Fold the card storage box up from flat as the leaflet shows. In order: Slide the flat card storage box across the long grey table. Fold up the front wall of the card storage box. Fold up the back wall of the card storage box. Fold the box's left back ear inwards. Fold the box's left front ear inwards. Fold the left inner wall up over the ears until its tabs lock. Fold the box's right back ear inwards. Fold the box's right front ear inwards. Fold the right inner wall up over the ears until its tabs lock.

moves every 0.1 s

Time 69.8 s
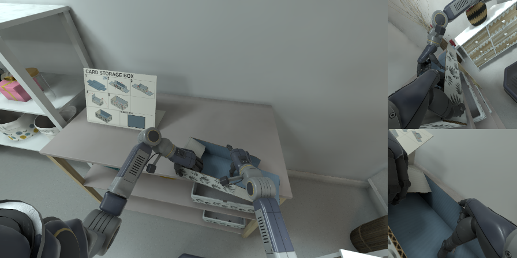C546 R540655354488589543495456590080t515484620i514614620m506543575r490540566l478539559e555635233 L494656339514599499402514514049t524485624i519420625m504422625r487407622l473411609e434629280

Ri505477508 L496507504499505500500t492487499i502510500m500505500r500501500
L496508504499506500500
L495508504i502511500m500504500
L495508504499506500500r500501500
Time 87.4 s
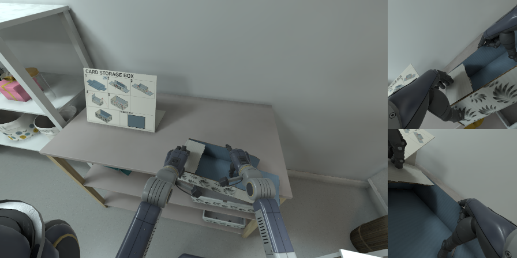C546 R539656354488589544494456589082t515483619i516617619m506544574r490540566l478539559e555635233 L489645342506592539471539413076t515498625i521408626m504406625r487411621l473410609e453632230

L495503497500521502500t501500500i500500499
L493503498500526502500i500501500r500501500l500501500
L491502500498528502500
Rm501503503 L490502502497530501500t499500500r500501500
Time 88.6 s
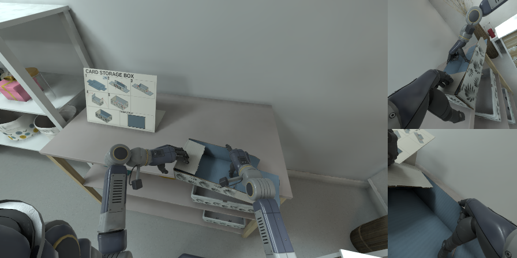C546 R539655354488589544494455589082t514483619i515616619m506543574r490540567l479539559e555635232 L481646341531593518412535468081t515501625i521405626m504404626r487405621l473404607e448635257

Lm501504500
Rt501502502i502478507
Rt500504503
R500505498r500501499
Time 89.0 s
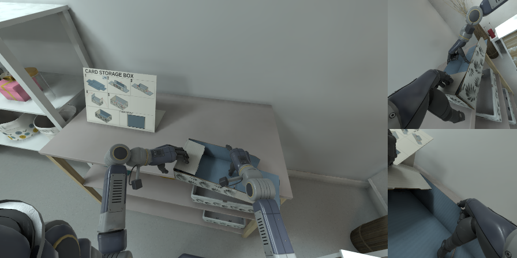C546 R539654354488588545494454589075t516486622i516610622m507543574r490540566l479539559e555635231 L481645340531593518412536468080t515501625i521406625m505405626r487405621l473404607e448635256

Rt499502501m499504504 Lm499503500
L500501499
Rm499505504 Lm499503500
Ri501482505
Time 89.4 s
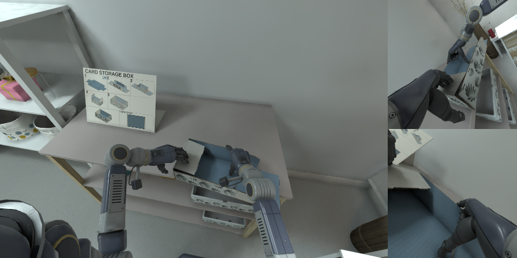C546 R539654353488588545495454589074t515487622i516610622m506543574r490541565l479539559e555635231 L481646340531593518412536468080t515501625i521406625m504406625r487405621l473404607e448635256

Rr501500501
Ri500482505m500505505 L499501499499502501500
L498501498499505501500
L498501500498512502500m501503500
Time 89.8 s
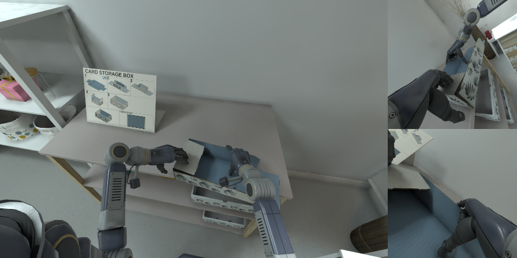C546 R539654353488588545495454589074t515487623i515609622m506544574r491540566l479539559e555635231 L481646340531594515410535473080t515501625i521406625m503406625r487405621l473404607e448635258

L497501505497522504500r500502500l500501500
L500502512497527505500t500498500i500501500m501502500l500502501
Rr499500500 L505502517497527505500t500493500i500504500r500505500l500505502
Rm500504505 L509502518497524506500
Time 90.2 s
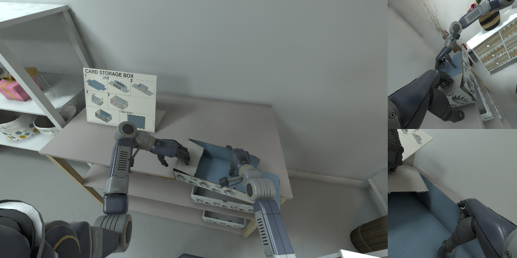C546 R539654353488588545495454589074t515487623i515609622m506544574r490540566l479539559e555635231 L481646345528596499404528509074t515497625i521408625m504407625r487409621l473407608e443630278

L511502518498520507500
L509501512499514505500
L505501505t500495500i500505500m500505500r500505500l500504501
Lm500505500
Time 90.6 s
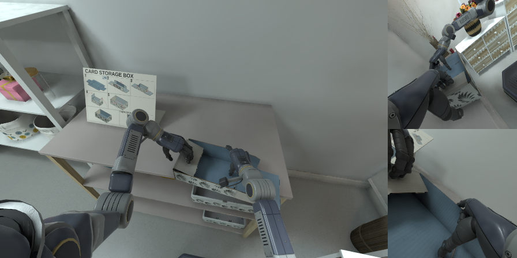C546 R539654353488588545494454588074t515487623i515609622m506543575r490540566l479539559e555635231 L484647349522597493406523525068t515492625i521410625m504408625r487413621l473412609e442624291

L500500499501499501500t500495500m500505500l500504500
Lt500505500i499500500m499503500r500496500l500496499
L500501500
L500501500r500496500
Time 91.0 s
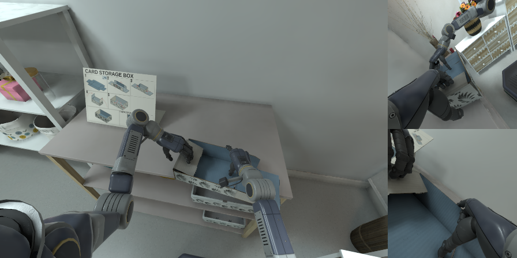C546 R539654353488588545494454589074t515487623i515609622m506543574r490540566l479539559e555635231 L484647349522597494406522525069t515494625i521411625m504409625r487411621l473409608e443624291

Rm500505504 L500501500500500500500
Lm500503500
L500500500
Lm500504501
hold
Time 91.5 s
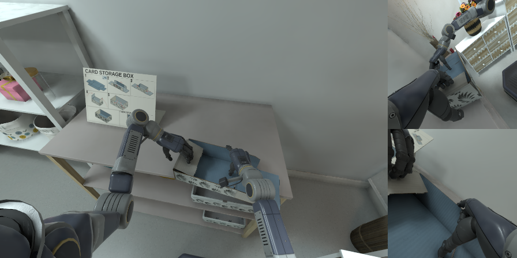C546 R539654353488588545494454588074t515487623i515609622m506544574r490540566l479539559e555635231 L484647349522597494406523525071t515496625i521410625m504409625r487410621l473409608e443624291

hold
hold
hold
Ri502482505m499505505 Lm499505500
Lm499505499
Ri503483505
Ri502483505
hold
Lm500504500
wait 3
Rm500505506
Lm500505500
hold
Ri501482505m500505505
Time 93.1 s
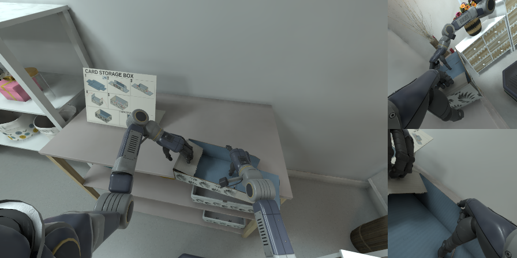C546 R539654353488588545495454588074t515487623i515609622m506543575r490540566l479539559e555635231 L484647349522597494406523525070t515496625i521411625m504410625r487410621l473409608e443624291

hold
Lm501505500
hold
hold
hold
Rm500505504
hold
hold
hold
hold
Lm500506499
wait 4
Lm500505500
hold
hold
Lm500504500
hold
hold
hold
Lm499504501
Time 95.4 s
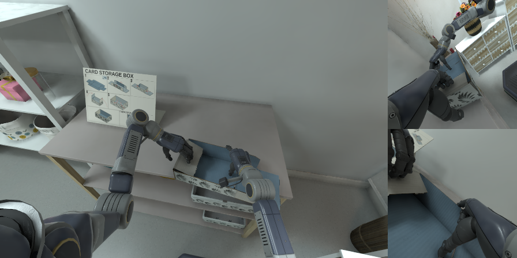C546 R539654353488588545494454588074t515487622i515609622m506544574r490540566l479539559e555635231 L484647349522597494406523525070t515496625i521411625m504411625r487410621l473409608e443624291

hold
hold
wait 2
Lm500503500
Lm500503499
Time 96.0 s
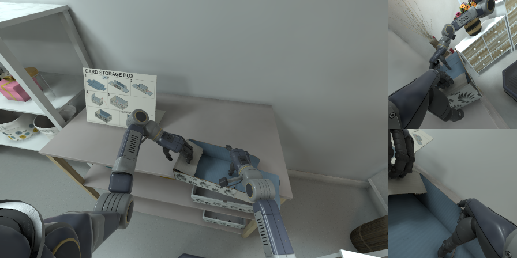C546 R539654353488588545494454588074t515487622i515609622m506544574r490540566l479539559e555635231 L484647349522597494406523525070t515496625i521411625m504411626r487410621l473409608e443624291

Ri503483505
hold
Lm500503500
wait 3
Lm500503500
Rm499505505
hold
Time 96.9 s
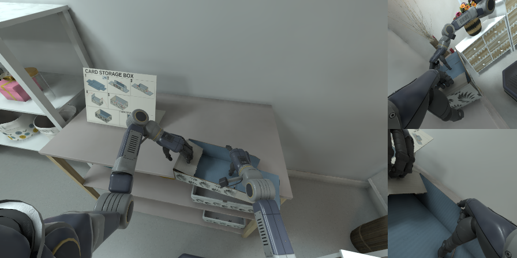C546 R539654353489588545495454589074t515487622i516609622m506544574r490540566l479539559e555635231 L484647349522597494406523525070t515496625i521411625m504411625r487410621l473409608e443624291

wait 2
Lm500502500
Ri501483505
R499507499 L502501500500501501500t500498500i500502500r500506500l500506501
R499509499i500483505 L506503500500503502500t500493500i500504500
